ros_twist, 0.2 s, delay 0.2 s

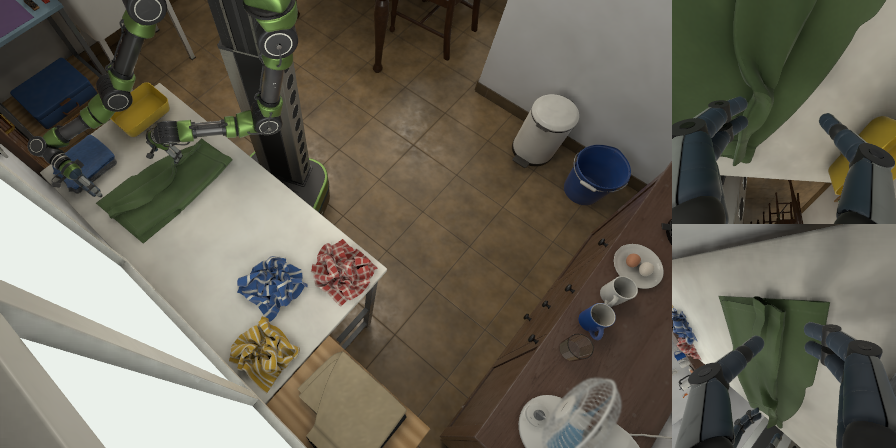R 546 -423 319, 17 55 -82, -24 -78 -58, 44, tips 0 -31 146, 12 30 147, -12 31 147. L 303 -250 323, -5 -17 -98, -7 -98 17, 80, tips 0 49 145, 12 -48 147, -12 -48 147. Base. Camera 1007 776 1827, -38 -17 -91, -34 94 -3

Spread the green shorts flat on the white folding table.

right_twist: {linear: {x: 0.000, y: 0.000, z: 0.000}, angular: {x: 0.00, y: 0.00, z: 0.00}}
right_gripper: {position: 0.045}
right_thumb: {thumb_x: 0.000, thumb_y: 0.000, thumb_z: 0.000}
right_index: {index_x: 0.000, index_y: 0.000, index_z: 0.000}
right_middle: {middle_x: 0.000, middle_y: 0.000, middle_z: 0.000}
left_twist: {linear: {x: 0.100, y: 0.030, z: -0.013}, angular: {x: -0.07, y: 0.00, z: -0.16}}
left_gripper: {position: 0.078}
left_thumb: {thumb_x: 0.000, thumb_y: 0.000, thumb_z: 0.000}
left_index: {index_x: 0.000, index_y: -0.002, index_z: -0.005}
left_middle: {middle_x: 0.000, middle_y: 0.000, middle_z: 0.000}
cmd_vel: {linear: {x: 0.000, y: 0.000}, angular: {z: 0.00}}
